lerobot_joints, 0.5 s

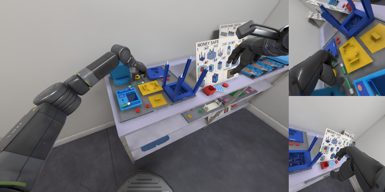R joints 134 70 -95 119 65 -87 65, 503 -350 271, 25 -9 -97, 91 -33 26, 44, tips 15 17 124, 23 76 125, 6 77 125, -10 40 66, -22 39 60. L joints 90 15 -68 59 75 -64 -25, 684 30 79, 18 11 -98, -48 88 1, 38, tips 15 -10 125, 15 -83 126, 6 -44 74, -10 -40 66, -22 -39 59. Torso joints 188. Base. Head 0 38. Camera 158 -2 470, 68 0 -73, 0 -100 0
{"right_j1.pos": 133.8, "right_j2.pos": 70.1, "right_j3.pos": -95.4, "right_j4.pos": 118.8, "right_j5.pos": 65.4, "right_j6.pos": -87.5, "right_j7.pos": 65.1, "right_grip.pos": 46, "right_thumb_x.pos": 15.2, "right_thumb_y.pos": 17.0, "right_thumb_z.pos": 124.3, "right_index_x.pos": 23.4, "right_index_y.pos": 76.2, "right_index_z.pos": 125.4, "right_middle_x.pos": 6.4, "right_middle_y.pos": 76.6, "right_middle_z.pos": 125.4, "right_ring_x.pos": -9.9, "right_ring_y.pos": 40.1, "right_ring_z.pos": 65.8, "right_little_x.pos": -21.6, "right_little_y.pos": 38.7, "right_little_z.pos": 59.8, "left_j1.pos": 90.0, "left_j2.pos": 14.9, "left_j3.pos": -67.8, "left_j4.pos": 59.4, "left_j5.pos": 75.5, "left_j6.pos": -64.3, "left_j7.pos": -24.9, "left_grip.pos": 40, "left_thumb_x.pos": 15.1, "left_thumb_y.pos": -10.2, "left_thumb_z.pos": 124.6, "left_index_x.pos": 15.2, "left_index_y.pos": -83.3, "left_index_z.pos": 125.6, "left_middle_x.pos": 6.4, "left_middle_y.pos": -43.8, "left_middle_z.pos": 74.3, "left_ring_x.pos": -9.7, "left_ring_y.pos": -40.5, "left_ring_z.pos": 66.3, "left_little_x.pos": -21.6, "left_little_y.pos": -39.1, "left_little_z.pos": 59.0, "t1.pos": 187.9, "forward.pos": 0.0, "left.pos": 0.0, "turn_left.pos": 0.0, "pan.pos": -0.1, "tilt.pos": 38.0}

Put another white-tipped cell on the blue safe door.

{"right_j1.pos": 133.8, "right_j2.pos": 70.1, "right_j3.pos": -95.4, "right_j4.pos": 118.9, "right_j5.pos": 65.5, "right_j6.pos": -87.5, "right_j7.pos": 65.1, "right_grip.pos": 46, "right_thumb_x.pos": 15.3, "right_thumb_y.pos": 16.9, "right_thumb_z.pos": 124.3, "right_index_x.pos": 23.4, "right_index_y.pos": 76.1, "right_index_z.pos": 125.4, "right_middle_x.pos": 6.3, "right_middle_y.pos": 76.2, "right_middle_z.pos": 125.4, "right_ring_x.pos": -9.9, "right_ring_y.pos": 40.1, "right_ring_z.pos": 66.0, "right_little_x.pos": -21.4, "right_little_y.pos": 38.7, "right_little_z.pos": 59.8, "left_j1.pos": 89.6, "left_j2.pos": 10.7, "left_j3.pos": -67.7, "left_j4.pos": 51.5, "left_j5.pos": 74.7, "left_j6.pos": -61.1, "left_j7.pos": -30.0, "left_grip.pos": 40, "left_thumb_x.pos": 15.2, "left_thumb_y.pos": -10.3, "left_thumb_z.pos": 124.6, "left_index_x.pos": 15.2, "left_index_y.pos": -82.9, "left_index_z.pos": 125.6, "left_middle_x.pos": 6.4, "left_middle_y.pos": -43.8, "left_middle_z.pos": 74.4, "left_ring_x.pos": -9.8, "left_ring_y.pos": -40.6, "left_ring_z.pos": 65.6, "left_little_x.pos": -21.3, "left_little_y.pos": -39.1, "left_little_z.pos": 58.8, "t1.pos": 187.9, "forward.pos": 0.0, "left.pos": 0.0, "turn_left.pos": 0.0, "pan.pos": -0.1, "tilt.pos": 38.0}
